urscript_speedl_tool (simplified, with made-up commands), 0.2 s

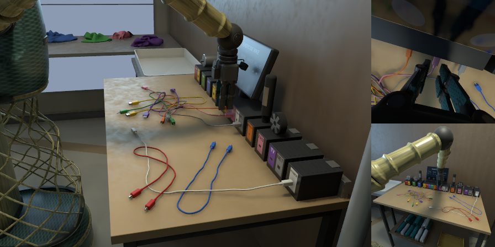R 145 437 1096, -1 100 0, 23 0 -97, 24. Base. Camera 523, 1 43 90, 100 -2 0

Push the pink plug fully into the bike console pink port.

speedl(in_tool([0.017, 0.014, 0.099, 0.00, 0.00, 0.00]), a=5)
rq_move(200)
set_base([0.000, 0.000, 0.00])
